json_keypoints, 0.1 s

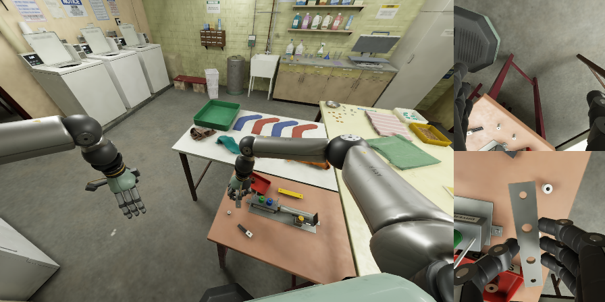R 522 -132 984, 2 6 -100, 22 97 6, 20, tips 0 -19 144, 23 17 147, 0 18 147, -23 19 146. L 497 284 1132, 1 -1 -100, 97 26 1, 126, tips 0 76 145, 23 -74 147, 0 -74 147, -23 -74 147. Base. Camera 139 -12 1656, 72 -12 -69, -16 -99 0
{"right": {"points": [520.6, -139.3, 1103.5, 518.2, -151.5, 982.5, 526.8, -112.9, 984.9], "thumb": [0.0, -19.4, 144.5], "index": [23.0, 17.4, 146.5], "middle": [0.0, 17.9, 146.7], "ring": [-23.0, 18.6, 146.4]}, "left": {"points": [496.3, 285.0, 1252.5, 567.8, 303.0, 1132.9, 426.6, 265.5, 1132.0], "thumb": [0.0, 75.7, 144.9], "index": [23.0, -74.1, 146.5], "middle": [0.0, -74.1, 146.5], "ring": [-23.0, -74.1, 146.5]}, "base": [0.0, 0.0, 0.000]}

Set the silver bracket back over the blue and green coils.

{"right": {"points": [517.1, -174.1, 1129.8, 517.7, -179.2, 1009.2, 515.8, -154.5, 1010.7], "thumb": [0.0, -11.3, 141.7], "index": [23.0, 13.0, 145.7], "middle": [0.0, 13.1, 145.5], "ring": [-23.0, 14.7, 145.3]}, "left": {"points": [496.1, 285.1, 1252.3, 567.7, 303.2, 1132.8, 426.5, 265.8, 1131.7]}}
